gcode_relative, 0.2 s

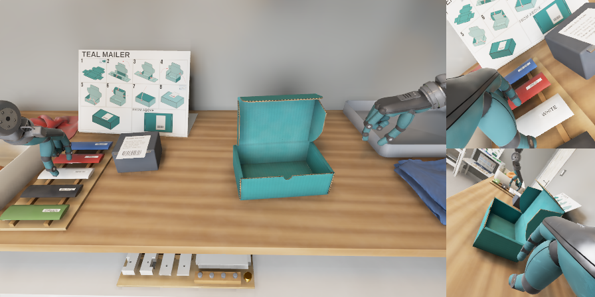R -136 -254 126, 14 21 -97, 55 79 26, 14, tips 15 27 124, 15 67 125, 7 43 74, -10 40 66. L 204 506 58, 0 0 -100, -91 41 0, 36, tips 15 -11 124, 15 -82 125, 6 -43 74, -10 -40 66. Base. Camera -486 324 471, 76 -33 -55, -41 -91 -1

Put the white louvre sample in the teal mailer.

T1 G91 G1 X0.0 Y0.0 Z0.0 A0.0 B0.0 C0.0 S13.9
T2 G91 G1 X-0.1 Y0.2 Z-4.3 A0.0 B0.0 C0.0 S36.5
